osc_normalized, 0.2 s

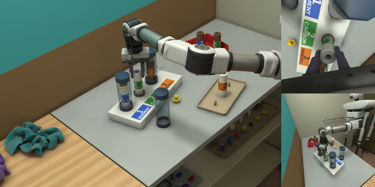R 820 245 992, 1 0 -100, 72 70 1, 33. Base. Camera -279 1194 1949, 61 -53 -59, -70 -71 -8

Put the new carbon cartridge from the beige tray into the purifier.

[0.000, -0.001, -0.012, 0.000, 0.000, 0.000, 0.01, 0.000, 0.000, 0.000]
